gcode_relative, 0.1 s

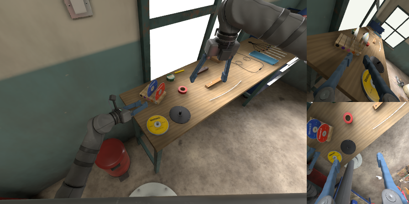R 521 -247 266, 0 0 -100, 0 -100 0, 124. L 538 54 73, 68 -67 -30, -55 -74 39, 36. Camera 97 -1 622, 64 -1 -77, -2 -100 0

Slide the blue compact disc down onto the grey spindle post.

T2 G91 G1 X8.4 Y-1.9 Z0.1 A1.7 B-3.6 C0.8 S36.3
